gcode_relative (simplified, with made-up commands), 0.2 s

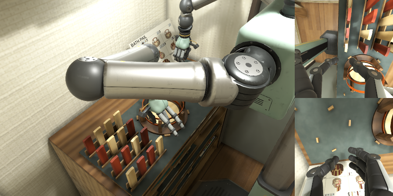R 562 -260 199, 0 0 -100, 3 100 0, 24, tips 0 -22 145, 23 20 146, 0 20 146, -23 20 146. L 343 222 234, -11 0 -99, 99 5 -11, 27, tips 0 23 145, 23 -103 129, 0 -21 147, -23 -102 129. Base. Camera -62 683 951, 51 -52 -68, -74 -67 -5

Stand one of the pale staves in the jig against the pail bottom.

T1 G91 G1 X0.0 Y0.0 Z0.0 A0.0 B0.0 C0.0 S24.2
T2 G91 G1 X1.5 Y2.3 Z-18.0
